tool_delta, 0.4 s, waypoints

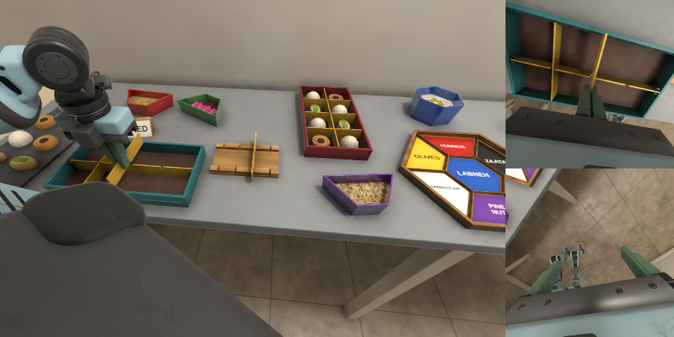R 436 131 -62, 0 100 1, 81 0 -58, 110. L -275 343 333, 0 100 -1, 100 0 -9, 2. Base. Camera 405, 0 74 67, 100 0 0

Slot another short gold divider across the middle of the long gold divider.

R500500500 L500500509500500500498
